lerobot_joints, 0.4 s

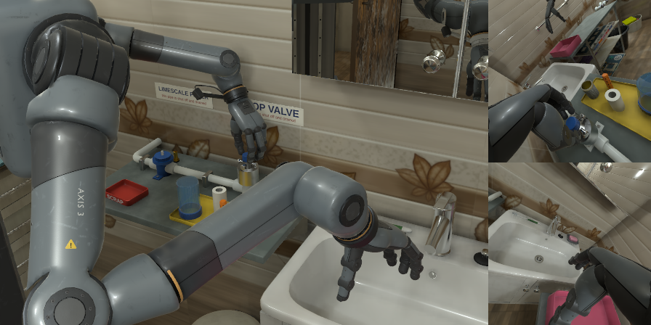R joints -32 35 15 131 38 -63 4, 389 -424 216, 0 1 -100, 100 0 0, 96, tips 17 -13 122, 29 106 123, 6 107 125, -18 107 121. L joints 44 50 -58 79 103 -58 -70, 568 184 128, 1 0 -100, -1 100 0, 32, tips 17 -22 123, 26 -71 125, 6 -71 124, -13 -40 67. Torso joints 910. Base. Camera -158 -917 819, 48 74 -48, 82 -57 -5
{"right_j1.pos": -31.6, "right_j2.pos": 34.7, "right_j3.pos": 14.9, "right_j4.pos": 130.6, "right_j5.pos": 38.3, "right_j6.pos": -63.4, "right_j7.pos": 4.4, "right_grip.pos": 100, "right_thumb_x.pos": 16.8, "right_thumb_y.pos": -12.7, "right_thumb_z.pos": 121.9, "right_index_x.pos": 29.1, "right_index_y.pos": 106.0, "right_index_z.pos": 123.5, "right_middle_x.pos": 5.6, "right_middle_y.pos": 107.0, "right_middle_z.pos": 124.6, "right_ring_x.pos": -18.0, "right_ring_y.pos": 106.8, "right_ring_z.pos": 121.1, "left_j1.pos": 44.4, "left_j2.pos": 50.0, "left_j3.pos": -58.2, "left_j4.pos": 78.6, "left_j5.pos": 102.7, "left_j6.pos": -57.6, "left_j7.pos": -69.9, "left_grip.pos": 34, "left_thumb_x.pos": 17.0, "left_thumb_y.pos": -22.3, "left_thumb_z.pos": 123.5, "left_index_x.pos": 25.7, "left_index_y.pos": -71.3, "left_index_z.pos": 124.9, "left_middle_x.pos": 5.6, "left_middle_y.pos": -71.2, "left_middle_z.pos": 124.3, "left_ring_x.pos": -13.1, "left_ring_y.pos": -40.2, "left_ring_z.pos": 66.5, "t1.pos": 909.6, "forward.pos": 0.0, "left.pos": 0.0, "turn_left.pos": 0.0}

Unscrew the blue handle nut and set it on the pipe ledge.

{"right_j1.pos": -31.6, "right_j2.pos": 34.7, "right_j3.pos": 14.9, "right_j4.pos": 130.6, "right_j5.pos": 38.3, "right_j6.pos": -63.4, "right_j7.pos": 4.4, "right_grip.pos": 100, "right_thumb_x.pos": 16.8, "right_thumb_y.pos": -12.7, "right_thumb_z.pos": 121.9, "right_index_x.pos": 29.1, "right_index_y.pos": 105.9, "right_index_z.pos": 123.5, "right_middle_x.pos": 5.6, "right_middle_y.pos": 107.0, "right_middle_z.pos": 124.6, "right_ring_x.pos": -18.0, "right_ring_y.pos": 106.8, "right_ring_z.pos": 121.1, "left_j1.pos": 44.3, "left_j2.pos": 49.9, "left_j3.pos": -58.2, "left_j4.pos": 78.6, "left_j5.pos": 102.5, "left_j6.pos": -57.0, "left_j7.pos": -69.1, "left_grip.pos": 20, "left_thumb_x.pos": 17.0, "left_thumb_y.pos": -28.9, "left_thumb_z.pos": 123.5, "left_index_x.pos": 24.4, "left_index_y.pos": -61.8, "left_index_z.pos": 125.0, "left_middle_x.pos": 5.6, "left_middle_y.pos": -63.3, "left_middle_z.pos": 124.4, "left_ring_x.pos": -13.4, "left_ring_y.pos": -41.0, "left_ring_z.pos": 65.8, "t1.pos": 909.6, "forward.pos": 0.0, "left.pos": 0.0, "turn_left.pos": 0.0}
